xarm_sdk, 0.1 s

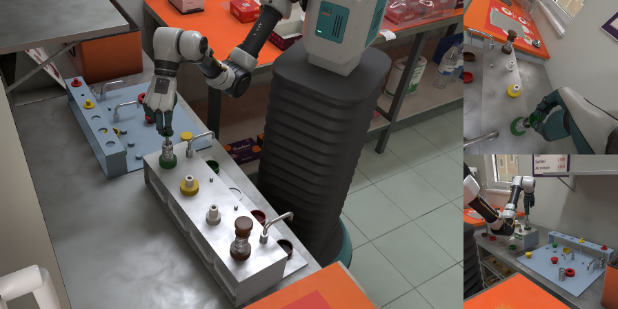R 549 -223 1045, -1 0 -100, 91 42 -1, 5, tips 15 36 124, 24 56 125, 6 56 125, -10 43 56, -22 42 51. Base. Camera 1298 416 1834, -65 -37 -67, -55 83 7
arm.set_servo_cartesian([549.1, -223.2, 1044.9, -179.7, -0.1, 114.8])
arm.set_gripper_position(45)
arm.move_thumb(14.9, 35.7, 124.0)
arm.move_index(23.6, 55.6, 124.8)
arm.move_middle(6.2, 56.0, 125.1)
arm.move_ring(-10.3, 42.9, 55.5)
arm.move_little(-22.2, 41.9, 50.6)
base.move(0.0, 0.0, 0.0)

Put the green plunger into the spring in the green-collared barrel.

arm.set_servo_cartesian([549.0, -222.9, 1022.6, -179.6, -0.2, 114.8])
arm.set_gripper_position(0)
arm.move_thumb(14.9, 49.0, 119.6)
arm.move_index(22.5, 50.3, 122.9)
arm.move_middle(5.8, 48.9, 122.0)
arm.move_ring(-10.6, 42.3, 56.2)
arm.move_little(-21.3, 41.9, 51.4)
base.move(0.0, -0.1, 0.0)
